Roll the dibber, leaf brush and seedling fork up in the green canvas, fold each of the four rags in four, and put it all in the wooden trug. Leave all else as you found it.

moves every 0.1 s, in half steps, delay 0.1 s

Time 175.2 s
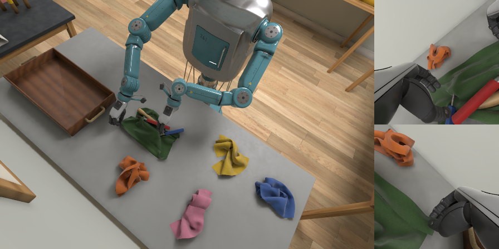C561 R439739377492599489441486420000t516543622i521556624m505557624e461672471 L498723370499600499538501592045t515483624i521423625m504423625e582681387

L498502524
hold
hold
L500500500
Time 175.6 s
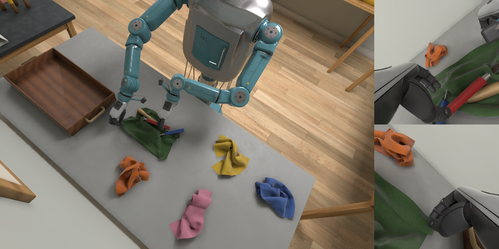C561 R439740377492599489441486420000t516543622i521556624m505557624e461672471 L497723375500600500537500593045t515483624i521423625m504423625e579682389

L500500500500498500500t500497500i500503500m500502500
L503512500t500498500i500501500m500501500
L503526500500496500500t500493500i500504500m500502500
L506538501500494500500t500497500m500503500
L507540502500494500500t500495500i500504500m500502500
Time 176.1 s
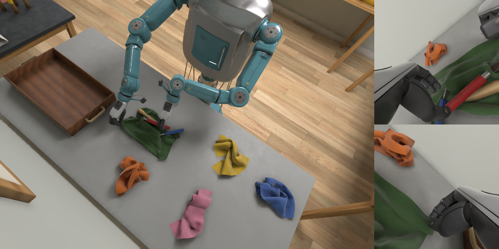C561 R439740377492599489441486420000t516543622i521556624m505557624e461672471 L498726375500600500535500594040t515480624i521425625m504425625e580683390

L508540501499494498500t500501500i500501500
L506532501t500498500i500502500m500501500
L503520500500498500500t500502500i501499500
Lt500501500
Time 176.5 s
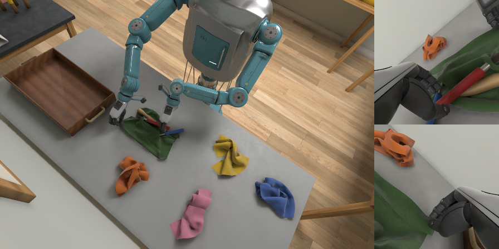C561 R439740377492599489441486420000t516543622i521556624m505557624e461672471 L499733375500600500531500595035t515478624i521428625m504427625e580686392

hold
hold
hold
L500504500
L500508500
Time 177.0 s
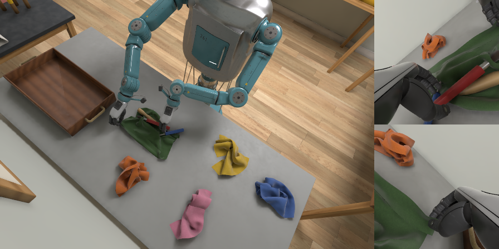C561 R439740377492599489441486420000t516543622i521556624m505557624e461672471 L499734375500600500531500595036t515479624i522427625m504427625e580687392

L500512500
L500512500
L500512500
L500512500
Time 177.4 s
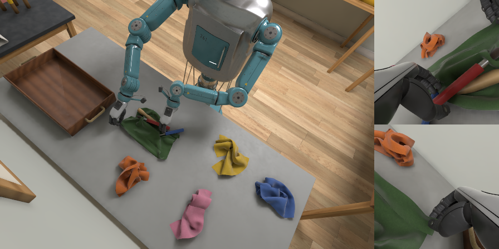C561 R439740377492599489441486420000t516543622i521556624m505557624e461672471 L499737375500600500531500595036t515479624i522427625m504427625e580687393

L500512500
L500510500
hold
hold
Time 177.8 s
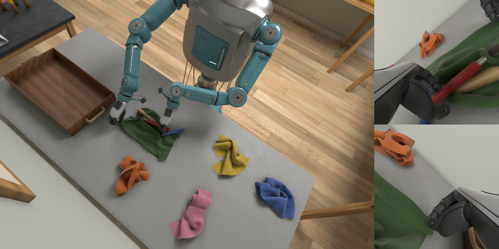C561 R439739377492599489441486420000t516543622i521556624m505557624e461672471 L499738375500600500531500595036t515479624i522427625m504428625e580688394

Lm500499501
hold
Lt500499500i500501500m500501501
Lt500496500i500505500m500505500
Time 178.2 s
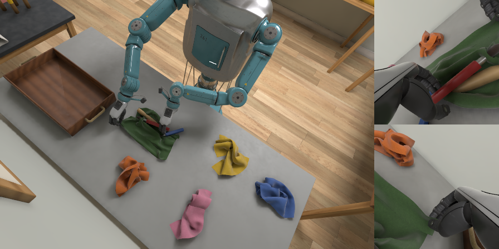C561 R439740377492599489441486420000t516543622i521556624m505557624e461672471 L499739375500600500531500595036t515479624i522427625m504427625e580688394

Lm500506500
Lt500496500i500505500m500506499
Lt500497500i500505500m500506500
Lt500497500i500505500m500505500
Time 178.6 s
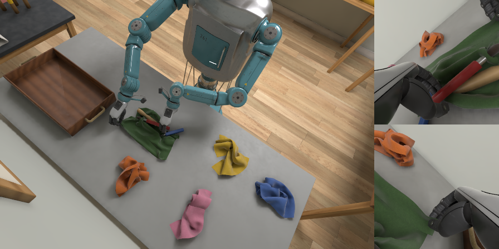C561 R439740377492599489441486420000t516543622i521556624m505557624e461672471 L499739375500600500531500595026t515474624i522433625m504434625e580688394

Lt500497500i500505500m500505500
Lt500496500i500505500m500505500
Li500505500m500505500
Lt499501500i500505500m500505500
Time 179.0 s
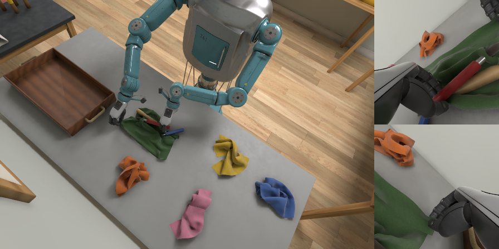C561 R439740377492599489441486420000t516543622i521556624m505557624e461672471 L499739375500600500531500595018t516471624i522438626m504439626e580688394

Lt500498499i499502499m500502499
Lt500489498i499507498m500504498
Lt501480495i499511496m500506497
Lt502478493i499513495m500507497
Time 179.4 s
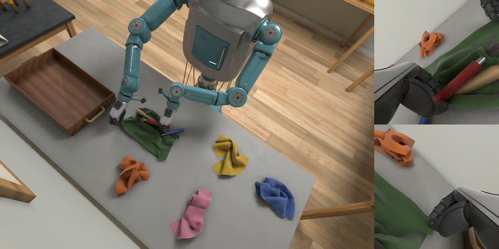C561 R439740377492599489441486420000t516543622i521556624m505557624e461672471 L499739375500600500531500595015t515471624i521441625m504442625e580688394

hold
hold
hold
L501498502
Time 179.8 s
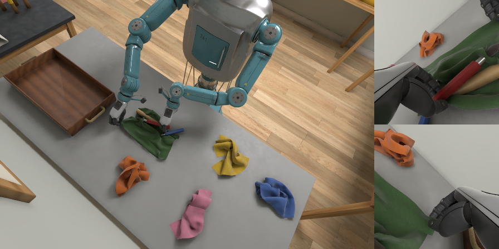C561 R439740377492599489441486420000t516543622i521556624m505557624e461672471 L499739375500600500531500595012t515469624i520441625m504442625e580688394

L503494500
L504490499
L503488498
L503488498
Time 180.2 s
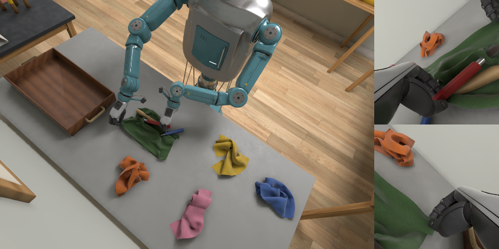C561 R439740377492599489441486420000t516543622i521556624m505557624e461672471 L500737375500600500531500595012t515469624i520441625m504442625e581688393

L506490498
L508490497e507494490
L508490497e507494490
L508492497e507496492
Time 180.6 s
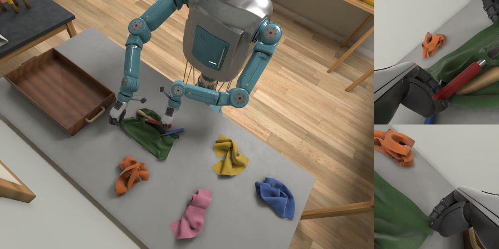C561 R439740377492599489442486420000t516543622i521556624m505557624e461672471 L501735374500600500531500595012t515469624i520441625m504442625e582687392

L509494498
L510494497
L512494496
L510496497
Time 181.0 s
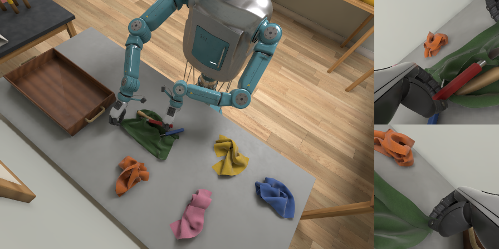C561 R439739377492599489441486420000t516543622i521556624m505557624e460672471 L503734374500600500531500595012t515469624i520441625m504442625e584687391

L510496497
L510496497
L512496496
L512498496
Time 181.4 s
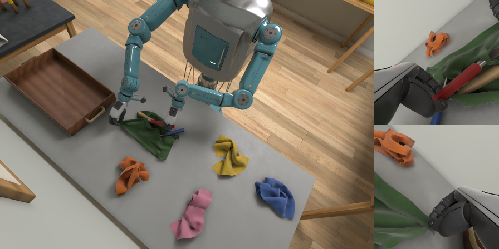C561 R439740377492599489441486420000t516543622i521556624m505557624e460673471 L505733373500600500531500595012t515469624i520441625m504442625e586687390

L512498496
L510498497
L510498497
L513498498
